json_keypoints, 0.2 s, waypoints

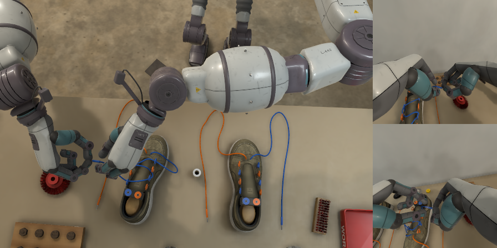R 884 -268 187, -2 68 -73, 98 -11 -14, 0, tips 24 48 133, 28 65 136, 8 56 79. L 880 -230 214, 22 -61 -76, -97 -9 -21, 3, tips 21 -41 153, 24 -75 155, 9 -54 93. Base. Camera 980 5 1023, -27 -6 -96, -16 99 -1
{"right": {"points": [886.3, -350.2, 274.6, 873.9, -267.3, 188.2, 893.6, -269.6, 185.5], "thumb": [24.5, 48.1, 132.7], "index": [28.1, 65.1, 136.0], "middle": [8.4, 55.6, 78.7]}, "left": {"points": [853.5, -156.2, 305.3, 868.8, -230.8, 211.8, 891.3, -228.8, 216.7], "thumb": [21.2, -41.1, 153.3], "index": [23.7, -74.9, 155.1], "middle": [8.7, -54.3, 92.5]}, "base": [0.0, 0.0, 0.000]}

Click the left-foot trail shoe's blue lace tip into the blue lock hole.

{"right": {"points": [887.0, -350.0, 274.1, 874.5, -267.1, 187.7, 894.2, -269.4, 185.0], "thumb": [24.6, 51.6, 130.9], "index": [28.0, 61.4, 134.5], "middle": [8.4, 55.7, 78.7]}, "left": {"points": [853.8, -159.7, 299.8, 869.2, -235.1, 206.9, 892.6, -232.8, 212.1], "thumb": [21.1, -41.2, 153.3], "index": [23.7, -75.0, 155.1], "middle": [8.7, -54.3, 92.6]}, "base": [-0.4, 0.1, 0.000]}
